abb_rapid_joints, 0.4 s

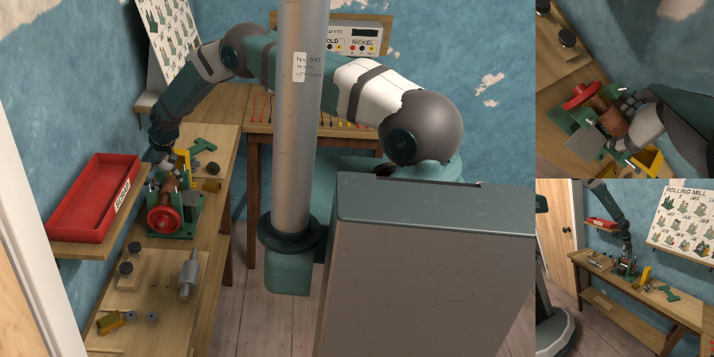R joints -54 79 57 23 -46, 461 530 135, 29 -34 -89, -4 93 -37, 58, tips 15 11 124, 23 83 125, 6 83 125. Torso joints 936. Base. Camera -538 160 890, 81 7 -58, 11 -99 2
MoveAbsJ [-54.0,79.1,57.1,23.0,-46.4], vmax, fine, tool0;
g_MoveTo 57.7;
Set_thumb [14.9,10.7,124.3];
Set_index [23.5,83.4,125.5];
Set_middle [6.3,83.5,125.2];
Set_torso [935.5];
Set_base [0.0,0.0,0.0];

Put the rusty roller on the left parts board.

MoveAbsJ [-54.0,82.7,53.9,22.3,-46.3], vmax, fine, tool0;
g_MoveTo 57.9;
Set_thumb [15.0,10.5,124.3];
Set_index [23.4,82.8,125.6];
Set_middle [6.2,83.7,125.2];
Set_base [0.1,0.0,0.0];
